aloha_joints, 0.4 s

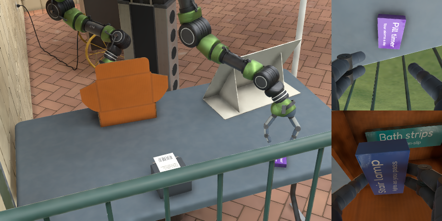R joints -81 -27 108 -44 -96 -34, 231 -24 856, 35 26 -90, -59 81 0, 49, tips 0 -34 145, 12 32 146, -12 32 146. L joints 72 10 70 -1 -34 -141, 299 723 842, 43 8 -90, -18 98 0, 63, tips 0 41 145, 12 -40 147, -12 -40 147. Torso joints 758. Base. Camera 1626 885 1876, -75 -35 -57, -39 92 -5
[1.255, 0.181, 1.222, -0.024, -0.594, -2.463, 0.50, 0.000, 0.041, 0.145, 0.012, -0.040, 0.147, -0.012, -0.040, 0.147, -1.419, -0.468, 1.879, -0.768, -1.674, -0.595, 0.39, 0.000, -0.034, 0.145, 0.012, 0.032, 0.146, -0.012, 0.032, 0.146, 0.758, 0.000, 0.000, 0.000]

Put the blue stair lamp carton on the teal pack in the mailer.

[1.255, 0.180, 1.222, -0.024, -0.594, -2.462, 0.51, 0.000, 0.041, 0.145, 0.012, -0.040, 0.147, -0.012, -0.041, 0.147, -1.421, -0.441, 1.768, -0.763, -1.614, -0.535, 0.27, 0.000, -0.023, 0.143, 0.012, 0.022, 0.144, -0.012, 0.022, 0.144, 0.758, 0.000, 0.000, 0.000]
